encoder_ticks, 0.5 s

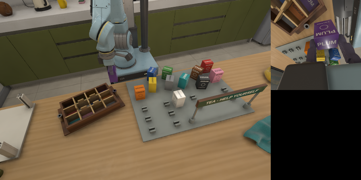R joints 25 5 7 132 -14 51 68, 366 -103 143, 0 0 -100, -99 16 0, 46. Torso joints 429. Base. Camera 899 -95 555, -68 13 -72, 24 97 -6
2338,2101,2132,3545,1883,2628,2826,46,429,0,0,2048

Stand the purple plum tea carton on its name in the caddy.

2345,2122,2073,3518,1886,2633,3086,43,429,0,0,2048
